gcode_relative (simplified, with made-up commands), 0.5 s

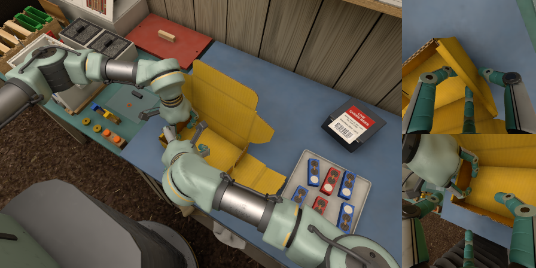R 441 0 910, 38 52 -77, -25 -74 -62, 107, tips 0 -62 146, 53 30 147, -53 30 146. L 522 68 836, -1 -4 -100, 11 99 -4, 40, tips 0 28 146, 24 -14 146, -24 -14 147. Base. Camera 265 -237 1524, 35 31 -88, 58 -81 -5

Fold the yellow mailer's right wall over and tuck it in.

T1 G91 G1 X-11.6 Y-106.2 Z35.4 A2.3 B35.6 C-41.3 S108.3
T2 G91 G1 X0.3 Y-1.6 Z51.1 A0.0 B0.0 C0.0 S42.0
T2 M100 (thumb) 0.0 2.3 0.1
T2 M100 (index) 1.6 -1.3 0.1
T2 M100 (middle) -2.4 -1.9 0.2
